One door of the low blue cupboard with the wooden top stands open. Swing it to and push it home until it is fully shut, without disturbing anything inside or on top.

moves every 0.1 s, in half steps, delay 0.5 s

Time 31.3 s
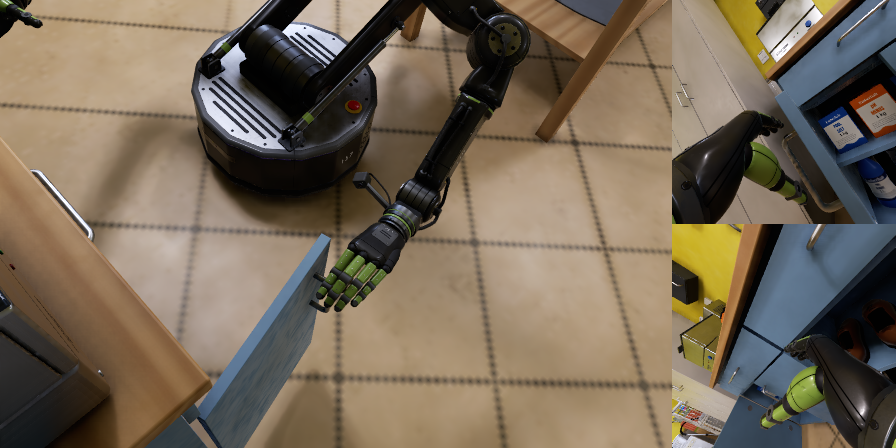C560 R368677440563489423423499437096t515488623i521606624m504606625r487607622l472604602e375664561 L516702335449557436533582547096t515512623i521394624m504394625r487393622l472396602e581653429

L449498535499502497500e503520516
L438498537498504495500e495528513
L426498535498504495500e489544519
L414498531497504497500e475560516
L408498526496504494500e463568514
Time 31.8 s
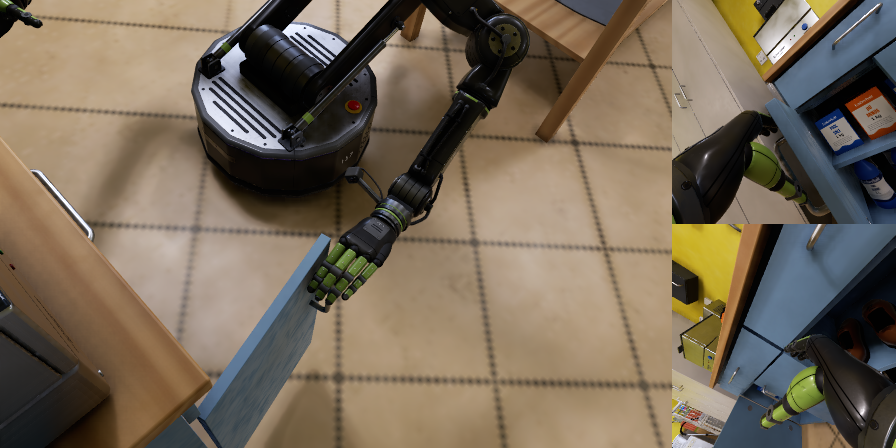C560 R368677440563489423423499437096t515488623i521606624m504606625r487607622l472604602e375664561 L512702339449557436533582547096t515512623i521394624m504394625r487393622l472396602e582654431

L405496517496504494500i502500500
L404498508496506494500
L403498497496506494500
R500498500 L404498489496504494500
L407498481496504494500
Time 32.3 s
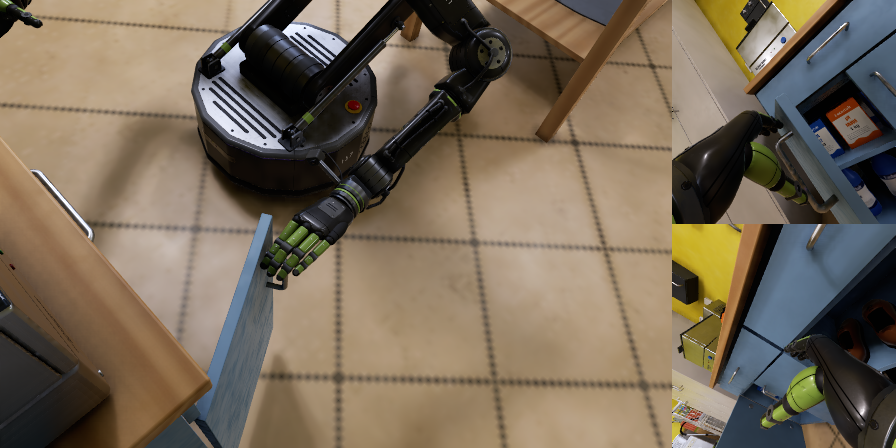C560 R368677440563489423423499437096t515488623i521606624m504606625r487607622l472604602e375664561 L492703347450558436537582544096t515512623i520394624m504394625r487393622l472396602e579666435

L410498472496504494500
L415498463495504496500
L423496460497504497500i500499500
L436498460498504495500
L452498462i499500500
